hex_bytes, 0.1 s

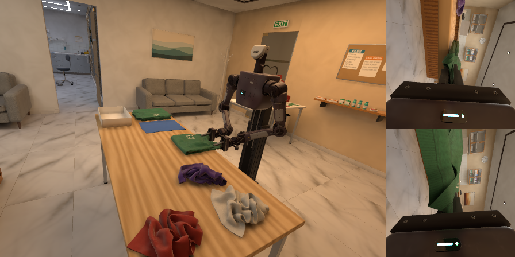R 140 615 1413, -86 7 -50, -6 -100 -3, 9. L 231 614 1254, -87 7 -50, -6 -100 -3, 8. Base. Camera 1423, 4 36 93, 99 -11 0

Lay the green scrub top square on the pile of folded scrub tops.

80087081F8568017FDF4680486981A85B7FF7FBFF3800800800
